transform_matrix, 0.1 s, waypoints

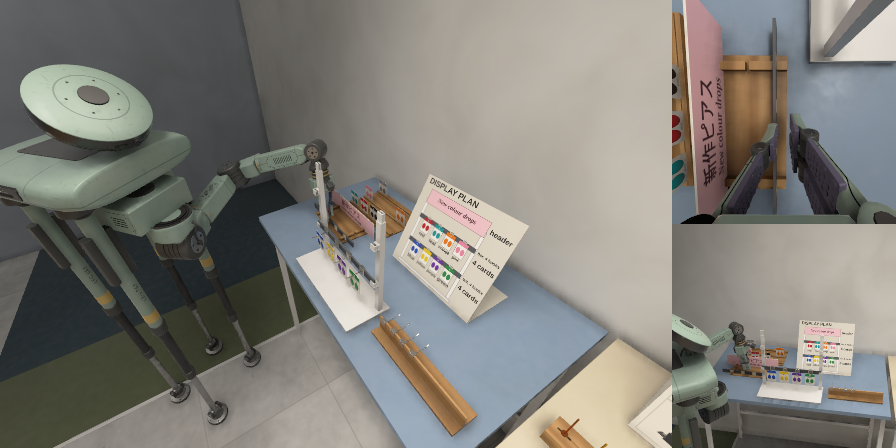R 554 394 77, 16 -13 -98, -65 -76 0, 14. Base. Camera 975 -492 747, -32 73 -60, 93 36 -7
matrix: 0.746 -0.647 0.159 0.554 -0.634 -0.762 -0.132 0.394 0.207 -0.002 -0.978 0.077; gripper: 0.014
base: 0.000 0.000 0.000

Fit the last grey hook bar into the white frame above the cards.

matrix: 0.744 -0.649 0.158 0.557 -0.635 -0.761 -0.137 0.398 0.209 0.001 -0.978 0.073
